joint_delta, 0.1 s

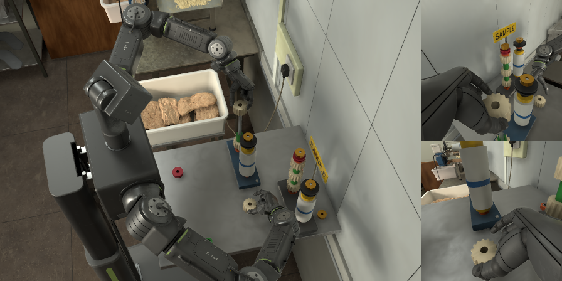R joints 55 49 -85 92 127 -44 -25, 419 -87 48, -55 46 -69, 64 77 0, 39, tips 13 3 104, 13 74 106, 6 37 62, -8 34 55, -18 33 50. L joints 115 65 -116 112 128 -42 4, 464 155 277, -31 -43 -85, -81 59 -1, 26, tips 13 -12 104, 12 -63 105, 6 -38 53, -8 -36 47, -18 -35 42. Torso joints 803. Base. Camera 91 -784 1476, 16 57 -81, 95 -32 -4

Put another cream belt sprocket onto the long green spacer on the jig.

R500500500500500500500499t500500500i500500500m500500500r500500499l500500499 L476504485511470541510484t501484497i502515497m500500500r500500500l500500500
